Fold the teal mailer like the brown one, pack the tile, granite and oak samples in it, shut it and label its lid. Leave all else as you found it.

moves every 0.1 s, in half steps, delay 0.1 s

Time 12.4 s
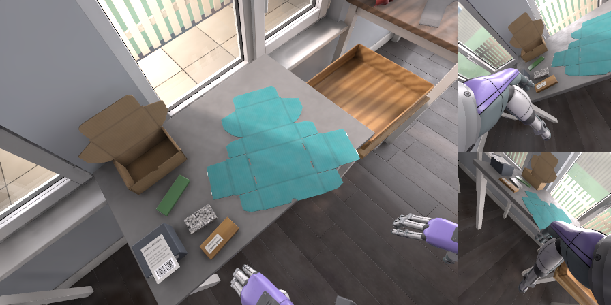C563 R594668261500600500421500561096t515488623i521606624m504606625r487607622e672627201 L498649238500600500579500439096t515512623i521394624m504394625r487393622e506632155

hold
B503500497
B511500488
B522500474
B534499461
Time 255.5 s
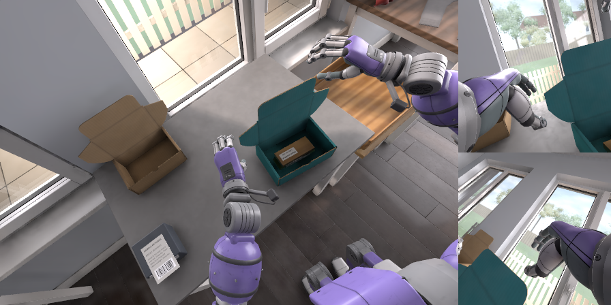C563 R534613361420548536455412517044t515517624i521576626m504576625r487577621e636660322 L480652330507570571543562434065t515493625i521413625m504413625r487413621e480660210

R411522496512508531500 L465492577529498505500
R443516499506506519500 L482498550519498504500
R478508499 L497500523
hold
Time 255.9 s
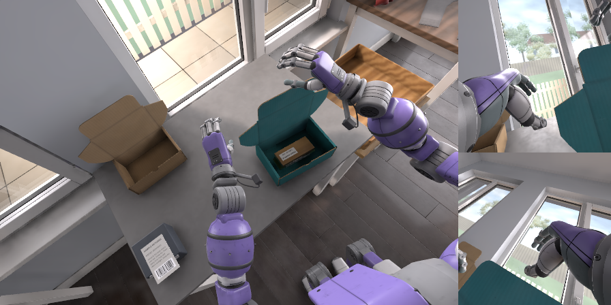C563 R519615361414531541472405514044t515517624i521576626m504576625r487577621e621669314 L473650342504558581540573445065t515493625i521413625m504413625r487413621e483665219

L502500500
hold
hold
R500500502500500502500
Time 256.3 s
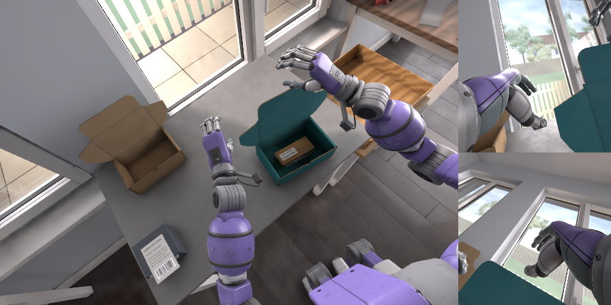C563 R519615361415531542472405514044t515517624i521576626m504576625r487577621e621669314 L474650342504558581540573445065t515493625i521413625m504413625r487413621e483665219

R500498504 L498500500
L498502500
hold
hold
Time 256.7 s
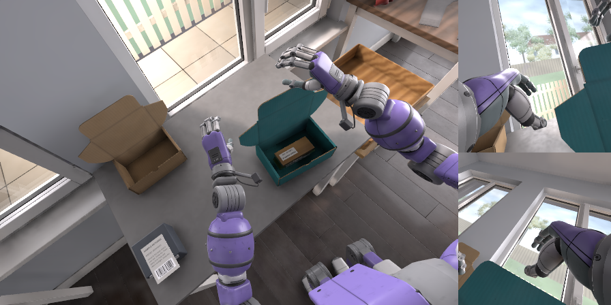C563 R519615361414530542473405514044t515517624i521576626m504576625r487577621e621669314 L473650342504558581540573445065t515493625i521413625m504413625r487413621e483665219

hold
hold
Le519518508
Le538532516
R500500500 Le549538520
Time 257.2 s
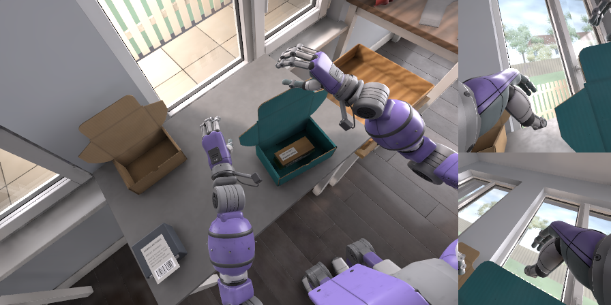C563 R519615361414530542473405514044t515517624i521576626m504576625r487577621e621669314 L473650342504558581541573445065t515493625i521413625m504413625r487413621e487668221

Le551536524
L500500500e556536528
Le556532532
hold
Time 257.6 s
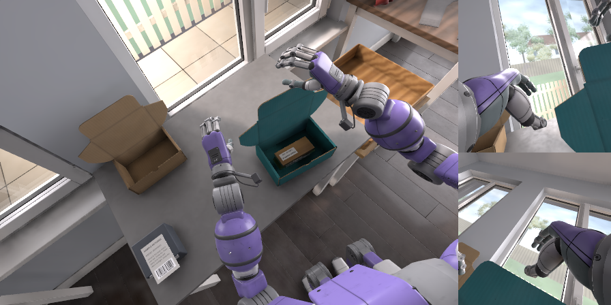C563 R519615361414530542473405514044t515517624i521576626m504576625r487577621e621669314 L473650342504558581541573445065t515493625i521413625m504413625r487413621e497675226

hold
hold
R500508496
R501516494502500498500
R503518492
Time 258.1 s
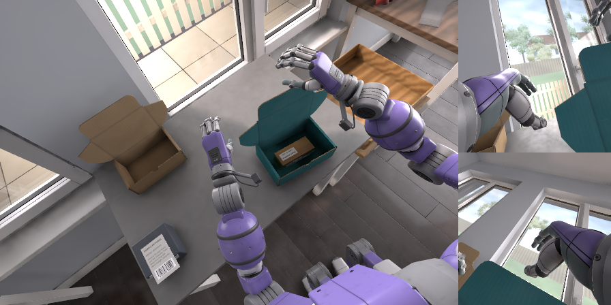C563 R519616361414530542473405514044t515517624i521576626m504576625r487577621e622669314 L473650342504558581541573445065t515493625i521413625m504413625r487413621e499676227

R503516494
R502510496
Rt500498500
hold
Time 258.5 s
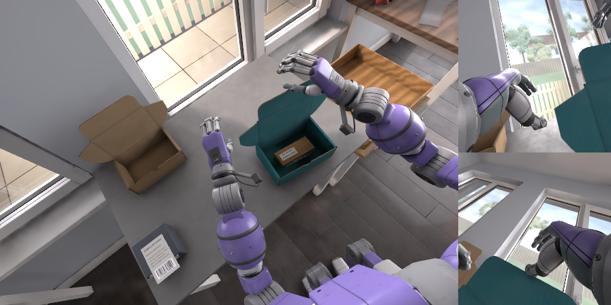C563 R520618359415531542472405513041t515520624i521576626m504576625r487577621e623670312 L473650342504558581540573445065t515493625i521413625m504413625r487413621e499675227

Rt500496500
R502504498t500495500
R510508479500500502500t500494500
R520512461
R523516455500500504500t501493501
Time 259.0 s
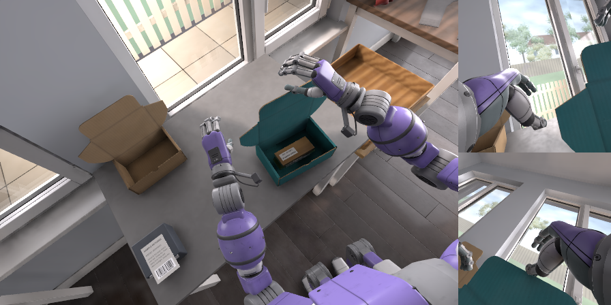C563 R521619357414530542473404512040t514521624i521576626m504576625r487577621e623671311 L473650342504558581541573445065t515493625i521413625m504413625r487413621e499675227

R520520461503502506500t501491501
R515524470503502508500t501489501
R511528475503502506500t501487501
R508532481500500504500t501485501
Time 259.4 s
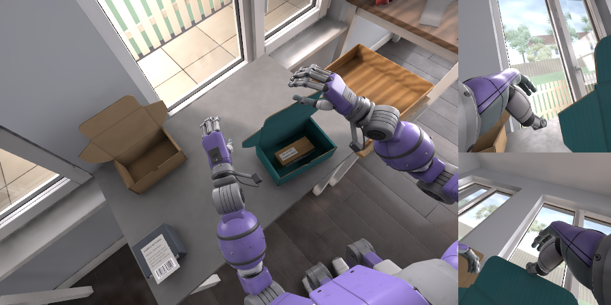C563 R526621348413524544478403510036t515525624i521576626m504576625r487577621e627677300 L474650342504558581540573445065t515493625i521413625m504413625r487413621e499675227

R504536485500500504500t501482501
R501540490t501479501
R499544494t501475501
R498548496t501472501 L498502502
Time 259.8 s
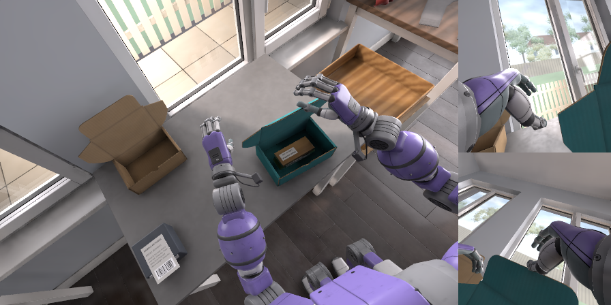C563 R528624345413522544480402509034t515527623i521576626m504576625r487577621e630678296 L474650342504558581540573445065t515493625i521413625m504413625r487413621e499675227

R498542496t500478499
R499538494
R502536496t498494499
R500536502498500498500t498499500
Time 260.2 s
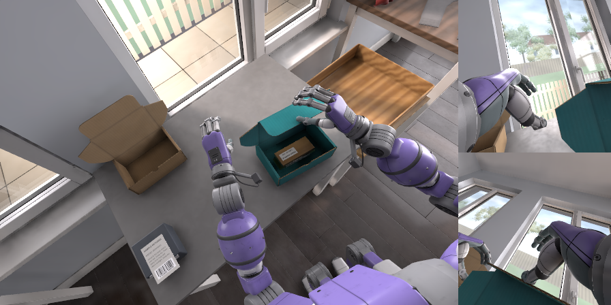C563 R528633343413522544480403510056t517505624i521576626m504576625r487577621e634679292 L473650342504558581541573445065t515493625i521413625m504413625r487413621e499676227

R497534506496500496500t498501500
R495524507489500491500t497502500
R495516507482502488500t497502500
R495512509480502486500t497502501
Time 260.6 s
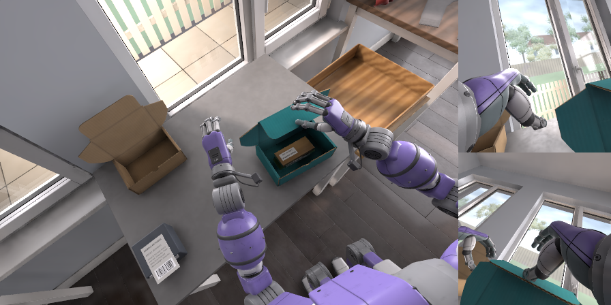C563 R528637344414528543476404515050t516511624i521576626m504576625r487577621e635680291 L473650342504558581540573445065t515493625i521413625m504413625r487413621e499676227

R495512509480500484500t498501501
R495510509480500486500t498500500
R495508509480502486500
R495508509482502488500
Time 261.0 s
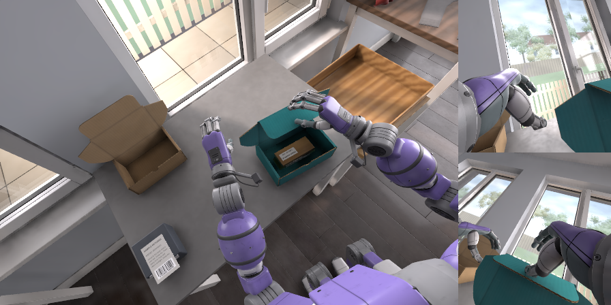C563 R527640346418542538467410529042t515519624i521576626m504576625r487577621e631680291 L473650342504558581540573445065t515493625i521413625m504413625r487413621e499676227

R495510509484500488500
R497508506489500491500t498494501
hold
Rt498493501
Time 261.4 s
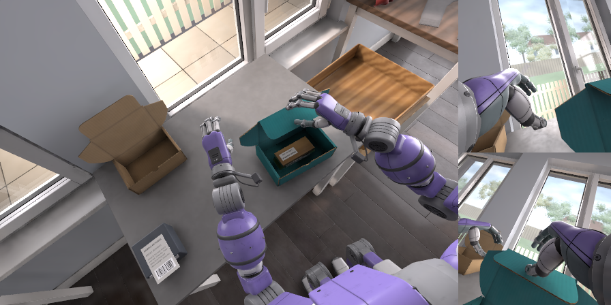C563 R526641347421552534461416537042t515519624i521576626m504576625r487577621e627680292 L473650342504558581541573445065t515493625i521413625m504413625r487413621e499676227

hold
R502500502t498491500i500502500m500502500r500502500
R519486506t498485499i500508500m500508500r500508500
R540472513t498481499i500510500m500510500r500510500
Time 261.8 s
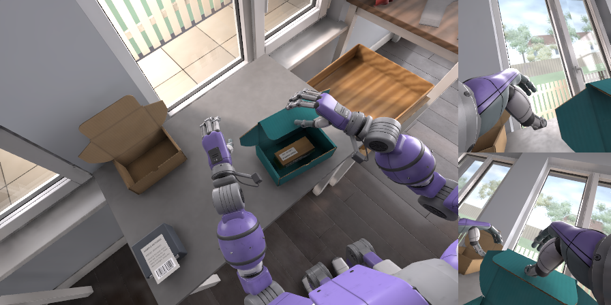C563 R528640347422552534461416538051t515513625i521579626m504579625r487580622e627680293 L473650342504558581541573445065t515493625i521413625m504413625r487413621e499676227

R562464527t498483499e548482533
R573464540t499488499
R567468542t499493499
R559476537t499497499
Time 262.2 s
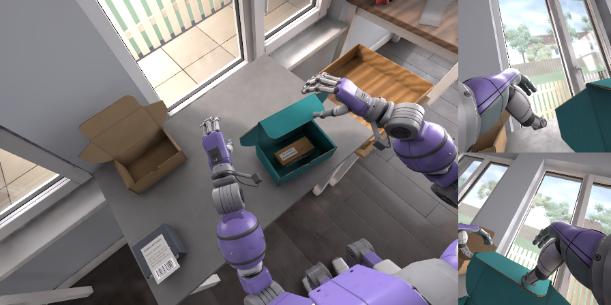C563 R541633354421552534461416537073t515499624i521586626m504587625r487587621e639675300 L473650342504558581540573445065t515493625i521413625m504413625r487413621e499676227

R552482534t499500500
R552486534t499502500
R559500537494508503500t499503500
R565520539488516503500t500506500
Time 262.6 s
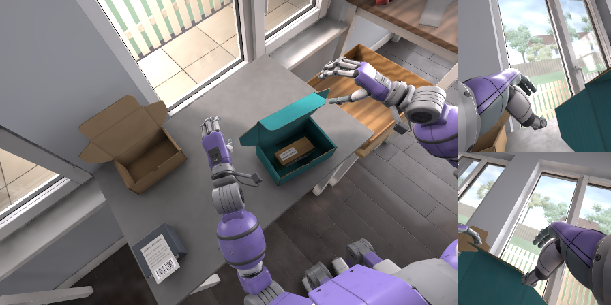C563 R551630360422552534461416538071t514500624i521586626m504587625r487587621e648670304 L473650342504558581540573445065t515493625i521413625m504413625r487413621e499676227

R563530541486520504500t501506501
R556532544486520502500
R540534548486520502500
R522536550488518501500
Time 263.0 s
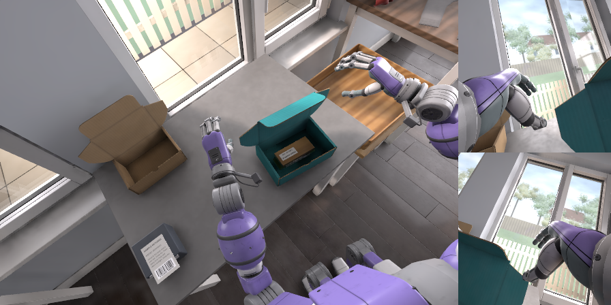C563 R563636369425554539469420551065t515506625i521586626m504587625r487587621e655670298 L473650342504558581540573445065t515493625i521413625m504413625r487413621e499676227

R503542556490516501500
R489544560490516501500
R477544561490514501500
R471542558492514501500
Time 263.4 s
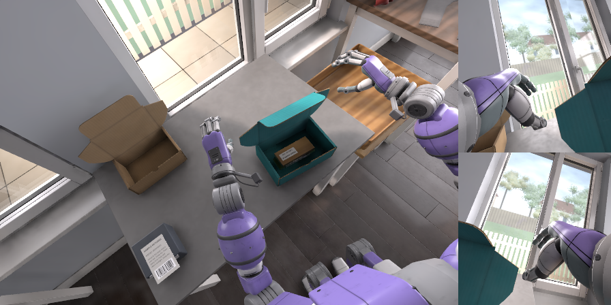C563 R563646382430556543477424561065t515507625i521586626m504587625r487587621e645674298 L473650342504558581541573445065t515493625i521413625m504413625r487413621e499676227

R478526539
R492510515
hold
hold
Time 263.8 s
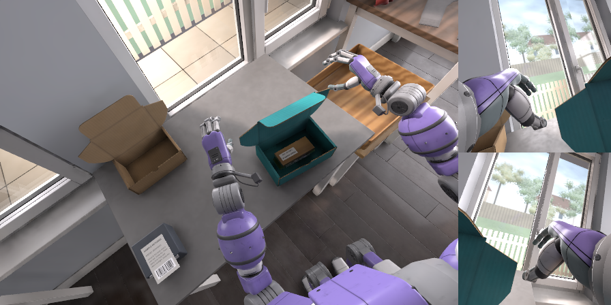C563 R560649387431557545479425563065t515507625i521586626m504587625r487587621e640675300 L473650342504558581540573445065t515493625i521413625m504413625r487413621e499676227

hold
hold
R500500498
hold
R500498498
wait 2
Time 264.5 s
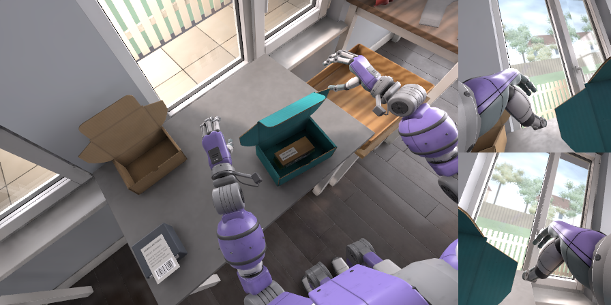C563 R560649387431557545479425563065t515507625i521586626m504587625r487587621e640675299 L473650342504558581541573445065t515493625i521413625m504413625r487413621e499676227

hold
R494502499500500502500 L513498505502500502500
R485502496500500504500 L525496509506500501500
R481502494 L530496513
R481500492 L523498511
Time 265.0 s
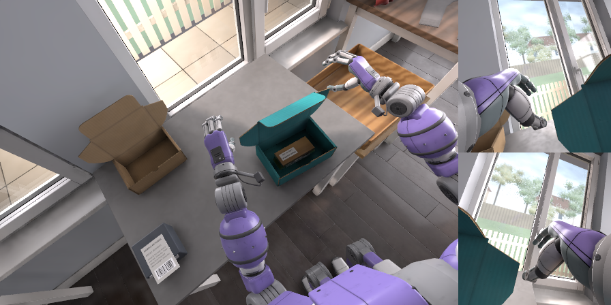C563 R559649387431556545480425563065t515507625i521586626m504587625r487587621e639676299 L476649343504557582540575447065t515493625i521413625m504413625r487413621e501677228

R485500492 L517500508
R489500489 L514500502
R494500487 L516500496
R498500482 L517502492
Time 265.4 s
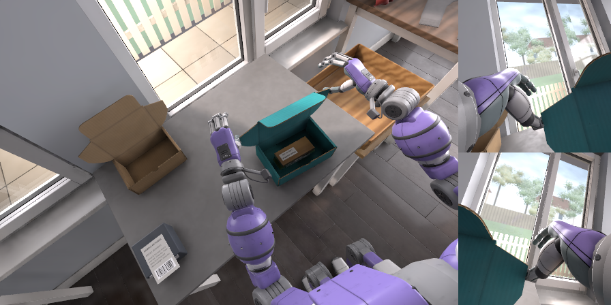C563 R555649385430556545481425563064t513507625i521586626m504587625r487587621e635677298 L480649345504556583540575447064t513493624i521413625m504413625r487413621e504678230

R500502480t504500500 L517502490500500500500t504501500
R501502476t505499500 L519502488t506501500
R501502472t507499500 L522502485t508502500e527510493
R500502468t509498500 L526502485t509502501
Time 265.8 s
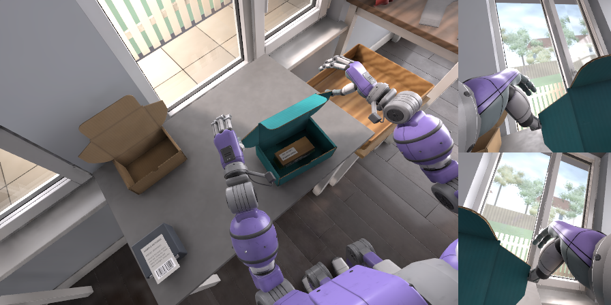C563 R556649381431556545480425563064t510507624i521586626m504587625r487587621e636678294 L483649342503556583539575447064t509492624i521413625m504413625r487413621e507679227

R498502466t510499500 L530502484t510502501
R496502466t509499500 L531504486t510502501
R492502467 L531504488t508501500
R490502469498500500500 L531504490500500498500
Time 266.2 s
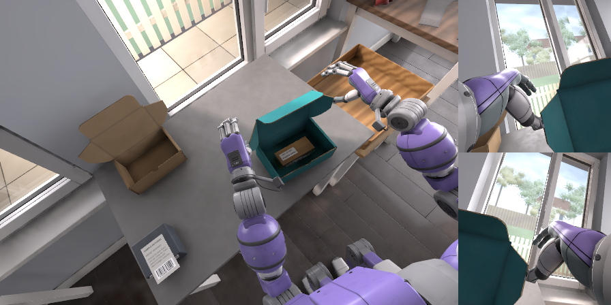C563 R556649374430556545480425563065t517506624i521586626m504587625r487587621e636680288 L488649339504556583539575447066t517494625i521413625m504413625r487413621e512681225

R489504471496496500500 L530504494498508496500
R487504475494490501500t502500500 L526506497497514494500t502500500
R488504483494484501500t501501501 L518506502495518495500t501500500
R491504491492480501500t500501501 L513506505495520493500t500500499
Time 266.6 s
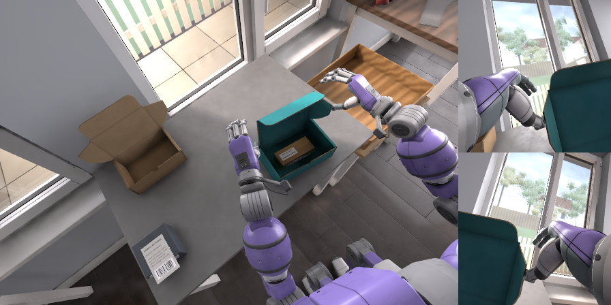C563 R554650368428557540477426564065t518506624i521586626m504587625r487587621e638680288 L494650337510557581538573443065t519493624i521413625m504413625r487413621e510680223

R492506497490478499500e537478538 L509504505493522493500t500501500
R490506497490478499500t501500500e535476540 L507504505493522493500t500501500
R490504497490478499500t501500500 L507504507495522493500t500501501
R490504499490478499500t501499500 L509504507495520493500
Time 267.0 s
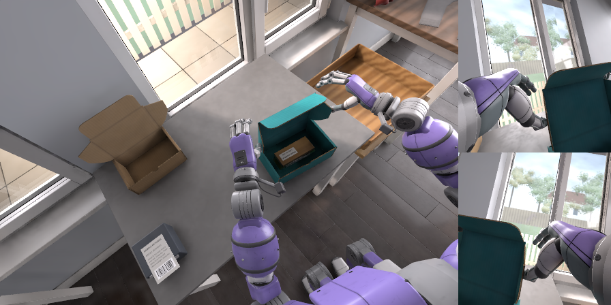C563 R552651367424560525467431564064t516507625i521586626m504587625r487587621e646675297 L496651338525560576531569435065t516493624i521413625m504413625r487413621e497675221

R490502499490478501500 L507504507495520493500
R490504499492480501500 L507504507495520493500
R488502497492478499500 L507502507495522493500
R488502497490478499500 L509502509493522493500
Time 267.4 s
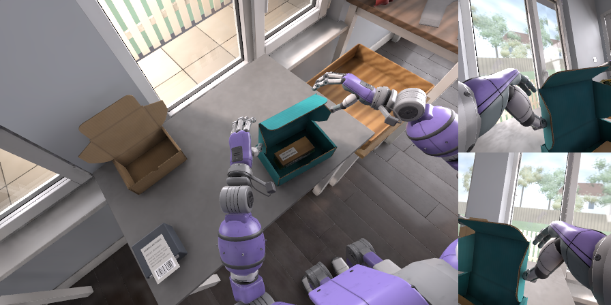C563 R550651366421561511458434563065t515507625i521586626m504587625r487587621e651669303 L498652339537561570526565429065t515494625i521413625m504413625r487413621e490670221

R488502497490478499500 L509500509493522493500t502499500
R488502497490478501500t503501500 L509500509495520493500
R488500497492480501500 L509500509495518493500
R486500498492480501500t503501499 L511500509495518493500
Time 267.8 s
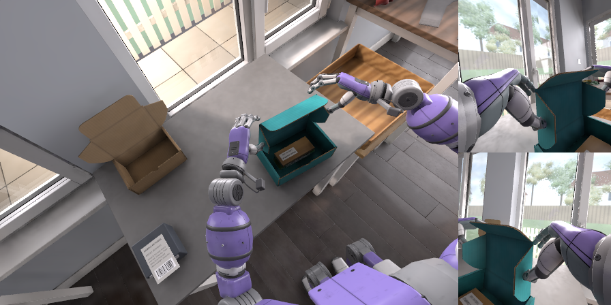C563 R548652365422562495448439559065t514506625i521586626m504587625r487587621e652663311 L500652341550562560517561423066t514494625i521413625m504413625r487413621e483665224

R485498496492482499500 L511498509495518495500t503498499
R485498496492482499500 L511498509495518495500
R492498497494488501500 Lt504498500
Rt503501501 L502500502500504498500
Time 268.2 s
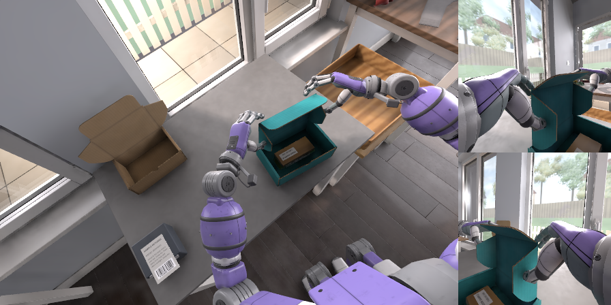C563 R545652364424561479439442554065t514506623i521586626m504587625r487587621e648662316 L503652342561562550508557419066t514494624i521413625m504413625r487413621e481663230

R500500500
hold
R500502498 L502500498
R505504487508502503500t503502500 L507504489508500503500
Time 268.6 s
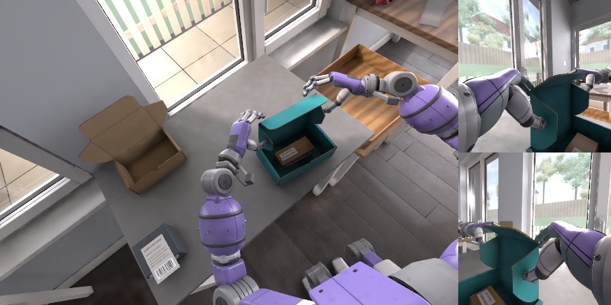C563 R544652364424561478439442554065t515506624i521586626m504587625r487587621e648662315 L503652342562561549508558419065t515493624i521413625m504413625r487413621e481663230

R511508477517502508500 L514510478517500508500
R514512468522500512500 L519514472521498510500
R514514468522500512500 L519514470522498512500
R512520468524500513500 L519518470526500513500
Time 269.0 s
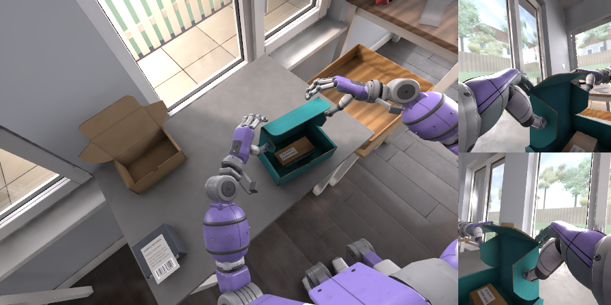C563 R547653359420559486442433547063t516508624i521586626m504587625r487587621e651666308 L505653338558559556505567426064t516492624i521413625m504413625r487413621e486667224

R512524468528500515500 L517522472530502515500
R513528470530500517500t502499501 L517528472530500515500
R513530472532500516500t501499501 L515530474530500515500
R511532475532500516500 L513532476532500514500t500501501i500501500
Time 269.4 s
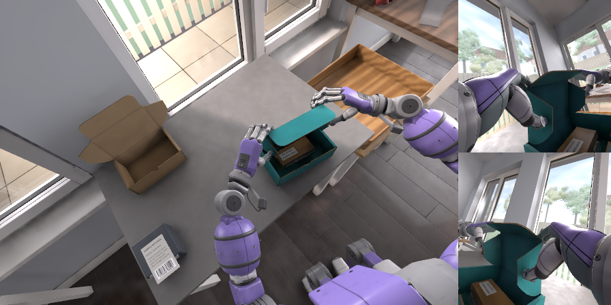C563 R549657354415553495449421534064t517508624i521587625m504587625r487587621e650672298 L508657333553553566498579439064t517492624i521413625m504413625r487413621e494673219

R510534479532500516500t500499500 L510534481532500516500
R508534481530500515500t499499500r500499500 L510534483530500517500
R506530485527500511500t499504500i500497500m500498500r500495500 L508530485526500515500
R511526487528500499500t499509500i499494500m500497500 L504526483517502522500t499499500i500502500m500501500r500504500
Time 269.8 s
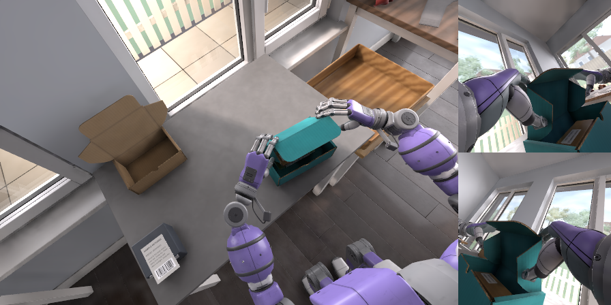C563 R551663350410543506459410515065t517507625i521588625m504587625r487587621e643679286 L510663329547543577488590457065t517493625i521413625m504413625r487413621e508679217

R517520490529498487500t499510499i499494500r500496500 L498520480504502532500t499494499i500505500m500502499r500506500
R519516492528498479500i500494500m500497500 L495516478498502536500t499489499i500507500m500504499
R521514491527496477500t500504500i500494500m500496500r500495500 L495514478498502536500
R519516490526496479500t500501500i500494500m500496500r500494500 L496516480500504532500t500506500i500499500m500498501r500495500
